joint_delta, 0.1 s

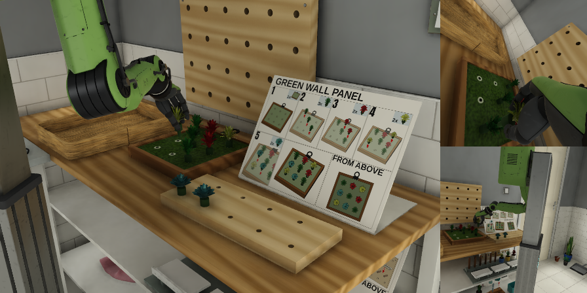R joints -23 15 113 -43 -8, 392 -253 156, 21 -30 -93, 96 25 14, 23, tips 15 30 123, 21 73 124, 4 64 125, -13 65 121. Torso joints 890. Base. Camera -747 -639 549, 91 21 -36, 21 -98 -4

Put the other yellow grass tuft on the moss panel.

R577420463454421485t500511497i500496500m501492497 B500500500
